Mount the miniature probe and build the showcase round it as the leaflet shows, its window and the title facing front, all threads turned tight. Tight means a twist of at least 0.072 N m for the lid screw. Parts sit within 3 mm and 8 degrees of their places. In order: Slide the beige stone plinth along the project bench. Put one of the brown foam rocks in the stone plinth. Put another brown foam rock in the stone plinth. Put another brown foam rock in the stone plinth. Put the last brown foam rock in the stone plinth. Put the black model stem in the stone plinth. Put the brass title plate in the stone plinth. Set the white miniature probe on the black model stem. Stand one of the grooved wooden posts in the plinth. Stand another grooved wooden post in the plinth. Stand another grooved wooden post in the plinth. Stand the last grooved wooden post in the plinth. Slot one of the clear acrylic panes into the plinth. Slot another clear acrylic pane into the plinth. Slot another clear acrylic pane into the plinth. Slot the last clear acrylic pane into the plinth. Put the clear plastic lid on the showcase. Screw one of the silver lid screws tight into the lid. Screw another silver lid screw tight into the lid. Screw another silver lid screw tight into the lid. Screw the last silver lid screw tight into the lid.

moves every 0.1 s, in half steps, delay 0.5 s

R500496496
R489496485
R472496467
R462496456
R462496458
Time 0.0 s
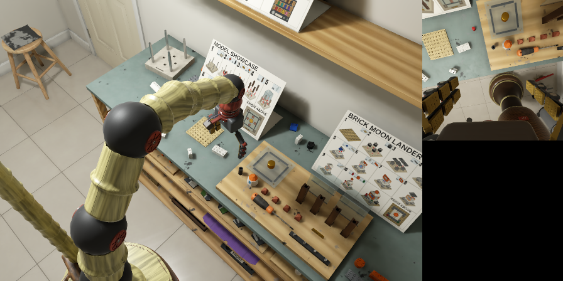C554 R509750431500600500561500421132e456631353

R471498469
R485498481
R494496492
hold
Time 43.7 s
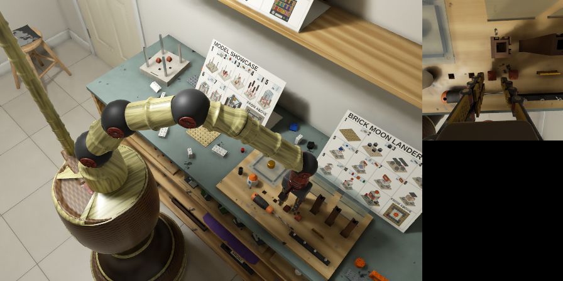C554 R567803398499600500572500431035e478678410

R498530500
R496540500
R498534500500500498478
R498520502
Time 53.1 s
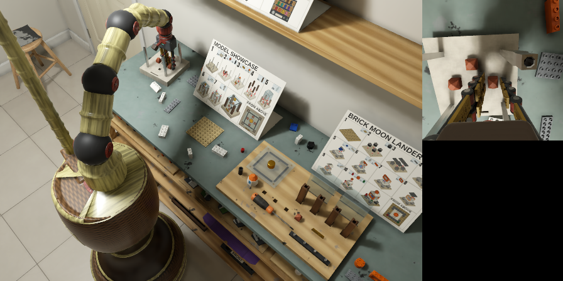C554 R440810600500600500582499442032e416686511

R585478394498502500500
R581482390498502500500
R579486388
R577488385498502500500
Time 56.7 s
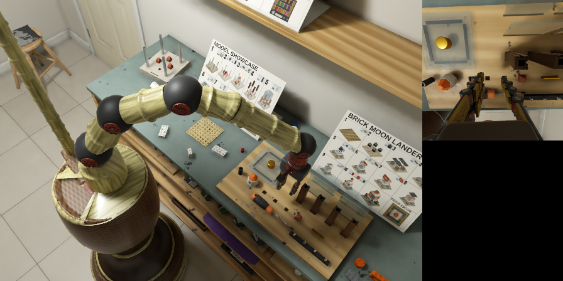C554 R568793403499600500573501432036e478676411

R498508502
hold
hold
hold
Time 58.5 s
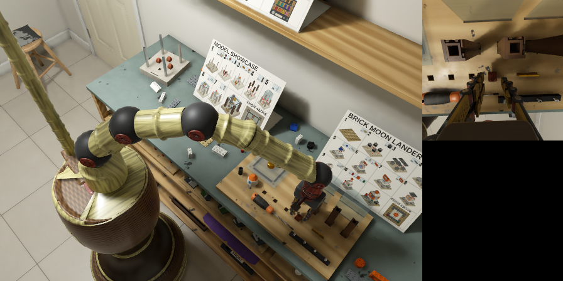C554 R577807389499600500573500431036e485688405

hold
R498498500
hold
hold
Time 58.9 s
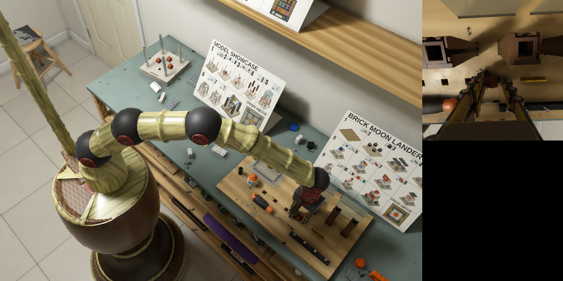C554 R577812389500600500573500431036e486690405

hold
hold
hold
R496478502
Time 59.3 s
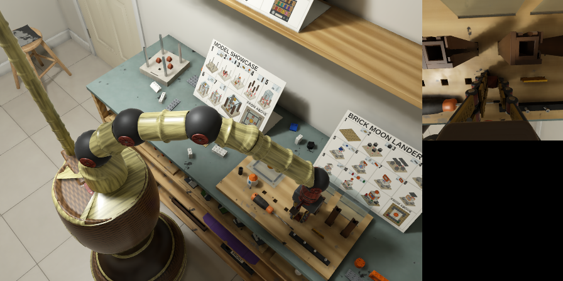C554 R577812389500600500573500431020e487690405

R494458504
R483438517
R464434534
R441440561
R422450580500498502500
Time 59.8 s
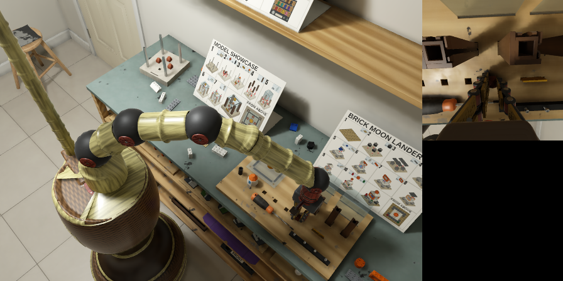C554 R577812389500600500573500431015e486689405

R410462592
R408466592500498502500
R406474592
R408476592502498502500
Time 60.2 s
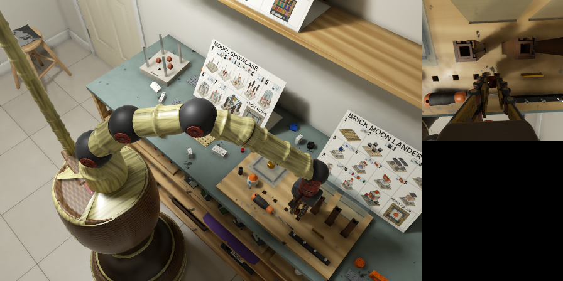C554 R573801394501600500573499431015e479677409

R408476594
R406476594500498502500
R406478594500498502500
R407480596502498502500
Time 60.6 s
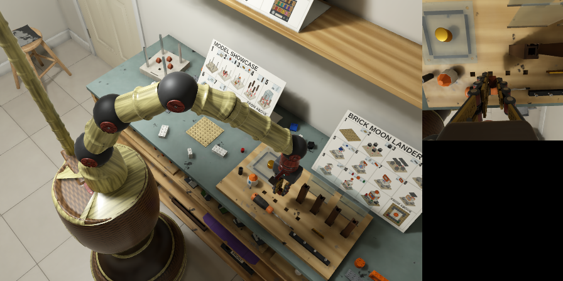C554 R555793412501600499573499432015e465663419

R409480596502498502500
R407480596502498502500
R409482596502496502500
R409480596
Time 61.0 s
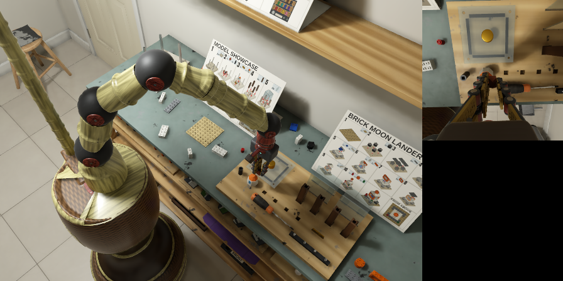C554 R536789432501600499574499433015e451653427

R409482596
R411482598502498502500
R411482598
R411482598502498502500
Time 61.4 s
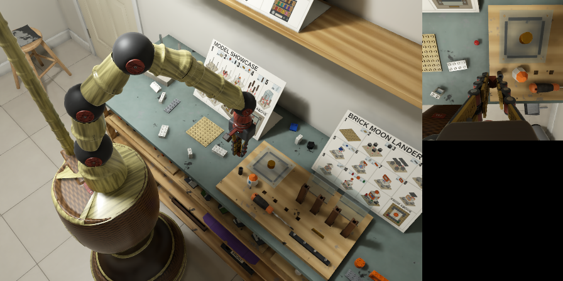C554 R517785452501600499575499434015e438647434

R411482598502498502500
R413482598502496502500
R415482598
R417484600
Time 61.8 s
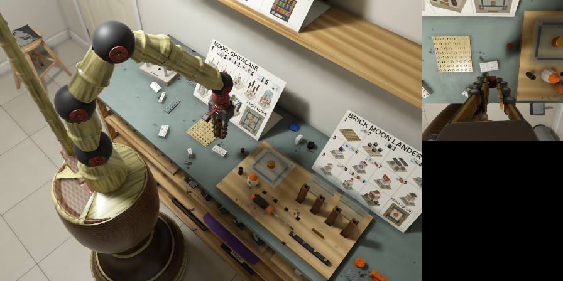C554 R499782472501600499576499435015e426643439

R417484600502498502500
R417484600
R419482602502498502500
R421482604504498504500
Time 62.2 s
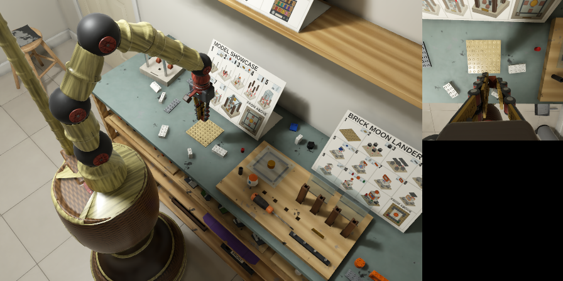C554 R481779493501600499577498437015e417642443

R421484604504498504500
R423486605502498502500
R425486607502496502500
R427486611
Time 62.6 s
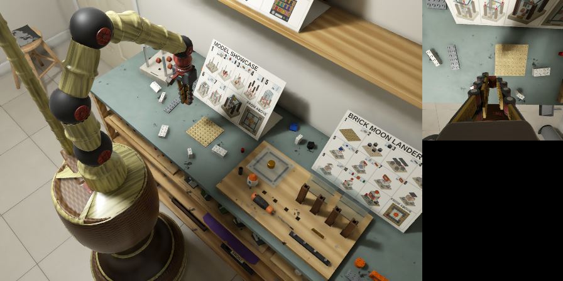C554 R464776514501600498578498438015e413642450

R429488611502498502500
R433492613
R437494615
R441498615502498502500
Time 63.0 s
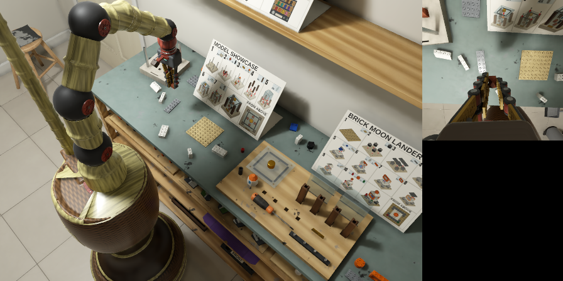C554 R448773536501600498579498439015e410644461

R448506620
R458520620504498500500
R475546613504498500500
R491570598
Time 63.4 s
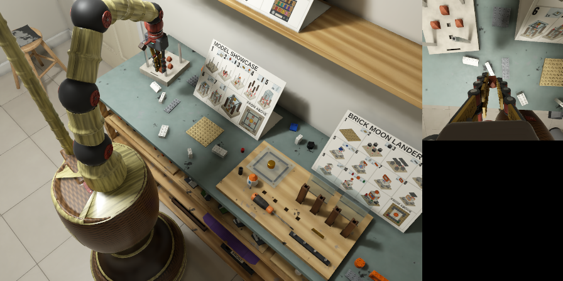C554 R434772560501600498580499440015e407650475

R507594568502498502500
R514604541
R513594517504498500500
R508570504
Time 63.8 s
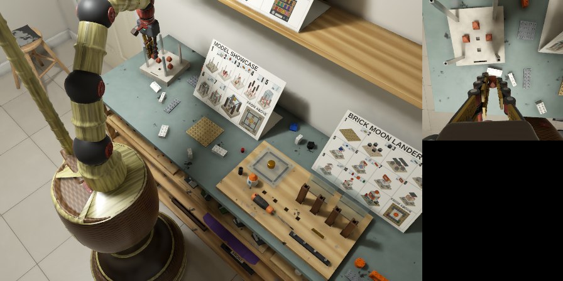C554 R424775585501600499581499441015e405662494

R502542500
R500524498
R502510498
hold
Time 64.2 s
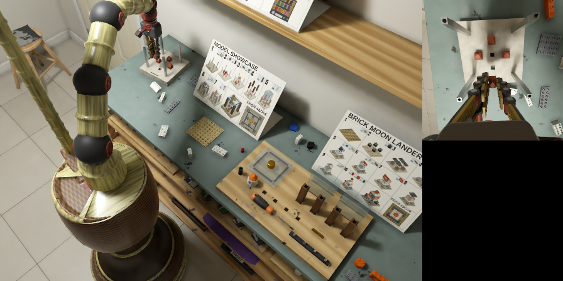C554 R425794598500600498581499442015e408677507

hold
hold
hold
Re503508516
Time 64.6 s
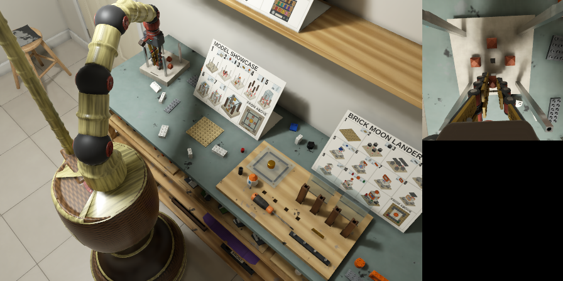C554 R425803598500600499582500442015e408680509

hold
hold
R498502496
R500506494
R500510494
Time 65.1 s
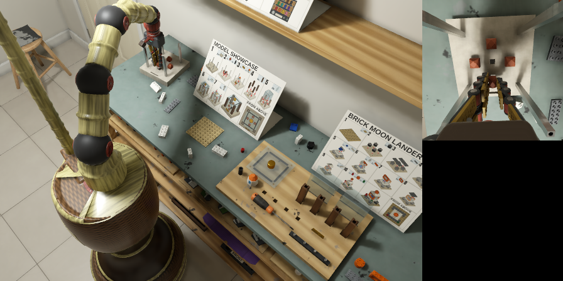C554 R426803598500600500582500442015e409680509

R500510496
R500512498
R500512498
R498512496
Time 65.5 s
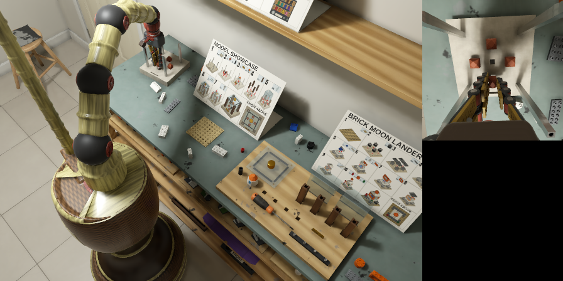C554 R426804598500600500582500442015e409680509

R498510496
hold
R500502496
hold
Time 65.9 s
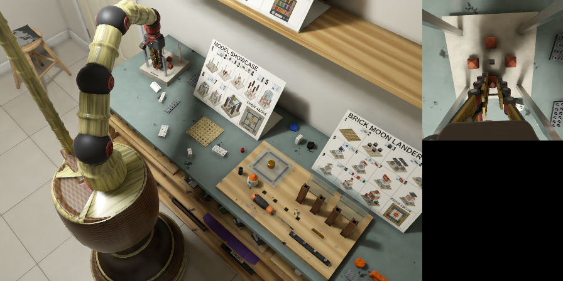C554 R426807598500600500582500442015e409682510

hold
R500502496500500500516
hold
hold
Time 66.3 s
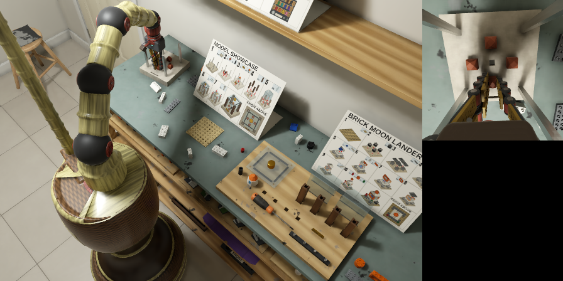C554 R426809598500600500582500442015e409682511

hold
R500496498
hold
hold
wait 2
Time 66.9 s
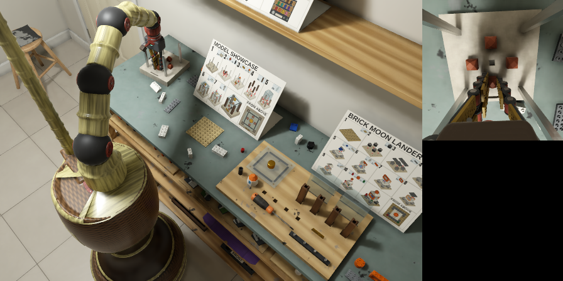C554 R426810598500600499582500442021e409683511

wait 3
R500496494
hold
R502496494
hold
hold
R498466498500500500503
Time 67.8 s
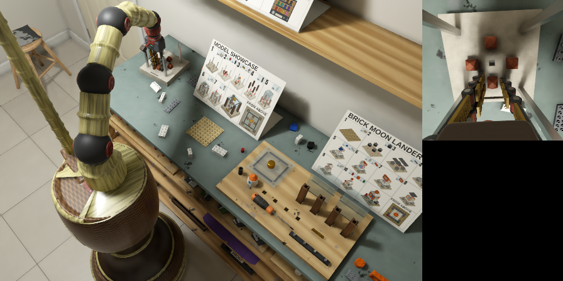C554 R426810598500600500582500442031e409682511

R500430498500498500500
R504392498502486500500
R512376495500472500500
R531372485500460500500
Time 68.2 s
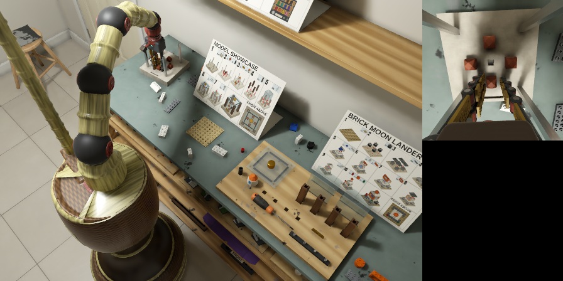C554 R426810598500600500582500442031e409682510

R551384472498456500500
R571410447498454500500
R584436424498452500500
R587460404500448500500
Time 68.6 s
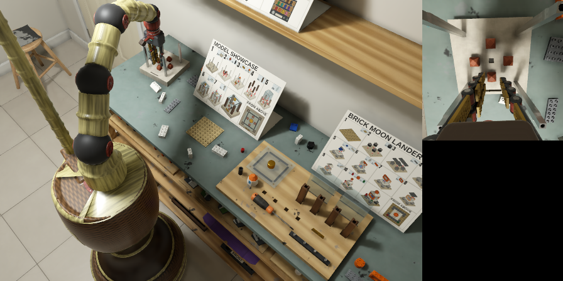C554 R427795598500600501585500448032e408673504

R583474396500448500500
R577488389498448500500
R575496387498446498500
R573502385498446498500
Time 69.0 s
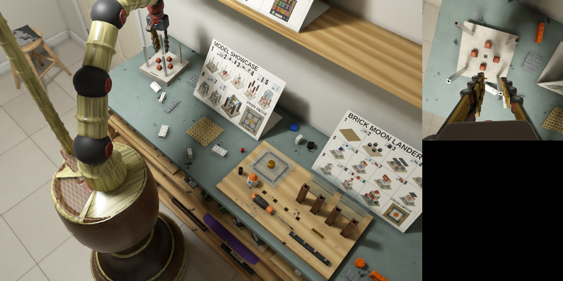C554 R438774590500600500597500477034e413662493

R572504383498448500500
R568506381498450500500
R566508381498452498500
R566510381498456498500
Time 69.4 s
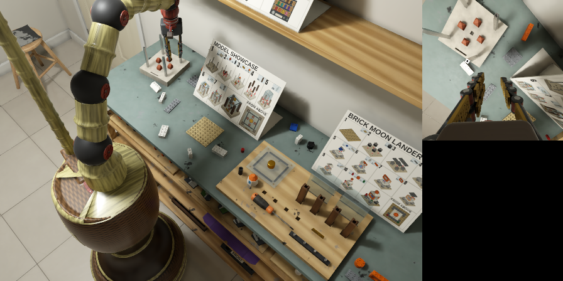C554 R455769569499600501599501514034e418654479

R564512379498460500500
R564512379498468500500
R562514379498478498500
R562514381e522490463
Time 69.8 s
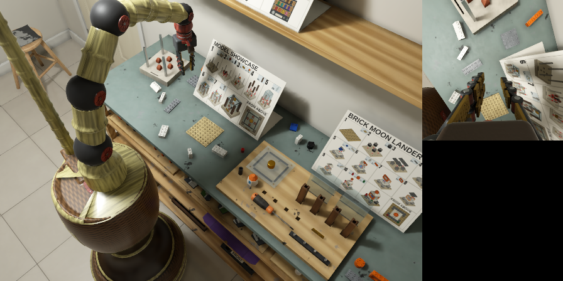C554 R470771545499600501587500550034e421648466

R560516379498496498500
R560516379
R558522377
R560518379
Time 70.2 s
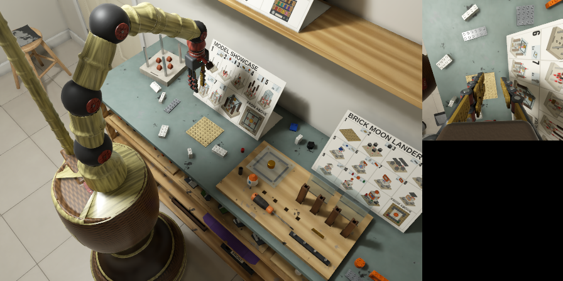C554 R483774521499600501571500570034e424645454

R558522379
R560524379
R558526379
R558528379
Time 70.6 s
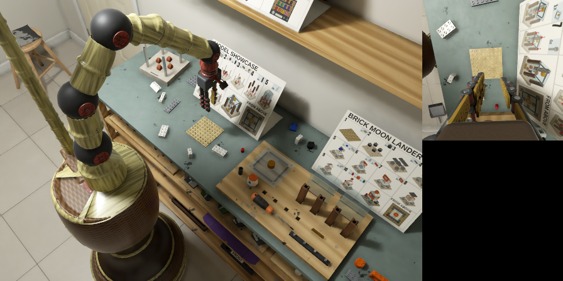C554 R495777496499600501569500573034e428644446

R558532383
R555538386
R551544396
R540550426
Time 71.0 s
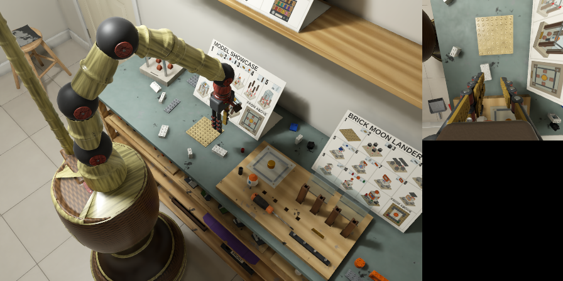C554 R507782471499600501569500573034e435646438

R524550455
R511536480
R500520494
R498506500
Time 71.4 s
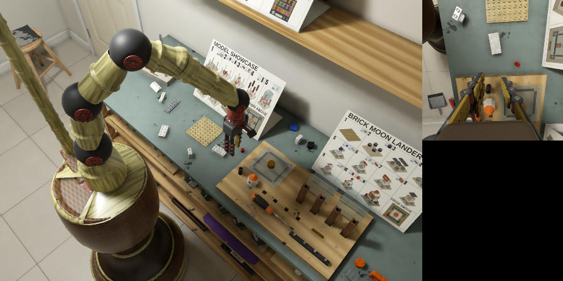C554 R519790448499600501569500573034e445650431

hold
R498498500
hold
hold
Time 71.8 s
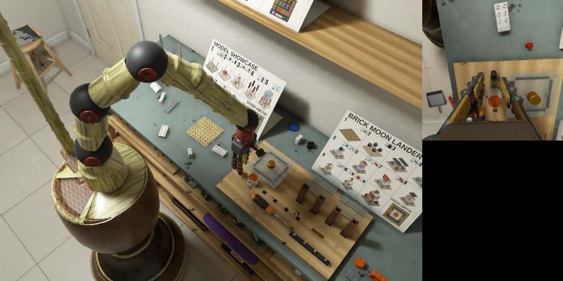C554 R524799439499600500569500573034e451654429

hold
R496498504
hold
hold
R496496502
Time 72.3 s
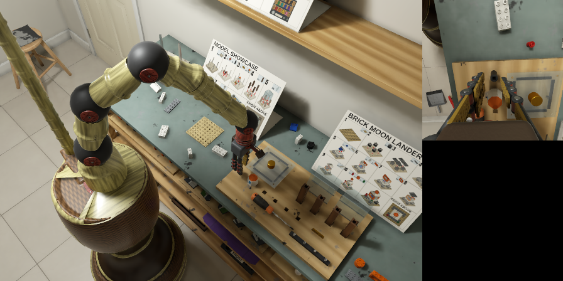C554 R524800439500600500569500573034e451655429

hold
hold
R500512502
R502528502
R500534502
